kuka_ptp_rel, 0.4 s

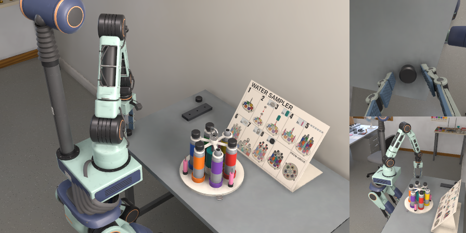R joints -43 26 4 132 -5 22 114, 273 257 25, 0 0 -100, -89 -45 0, 60. Torso joints 292. Base. Camera -561 -1100 1264, 51 62 -59, 77 -64 0

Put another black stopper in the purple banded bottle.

PTP_REL {A1 0.00, A2 0.07, A3 0.00, A4 -0.07, A5 0.01, A6 0.04, A7 -0.01}
GRIP(6.1)
